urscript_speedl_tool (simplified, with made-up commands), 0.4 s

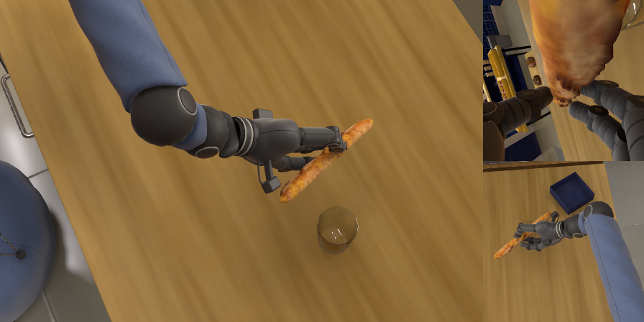R 118 1243 534, 74 65 16, -66 75 4, 21, tips 0 -23 177, 15 23 179, -15 17 177. Camera 1454, -2 92 38, 100 2 0

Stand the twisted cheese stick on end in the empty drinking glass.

speedl(in_tool([0.083, -0.037, -0.056, -0.04, -0.07, -1.09]), a=5)
rq_move(245)
set_thumb([0.000, 0.000, 0.000])
set_index([0.000, 0.002, -0.003])
set_middle([0.000, -0.002, -0.001])
